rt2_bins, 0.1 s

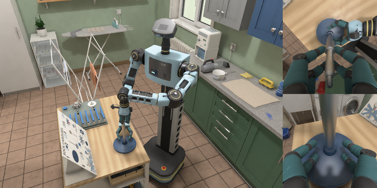R 516 -11 45, 64 58 -50, 67 -74 0, 55, tips 19 -36 131, 19 36 131, -19 36 131, -19 -36 131. L 522 18 232, 0 1 -100, -89 -46 0, 15, tips 19 16 130, 19 -16 130, -19 -4 130, -19 5 130. Base. Camera 1239 735 1155, -64 -52 -57, -63 78 -1

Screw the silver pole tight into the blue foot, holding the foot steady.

0 128 128 128 128 128 128 127 128 128 128 128 128 128 128 128 128 128 128 128 131 128 128 128 129 84 254 128 128 128 128 128 128 128 128 128 128 128 128 128 128 128
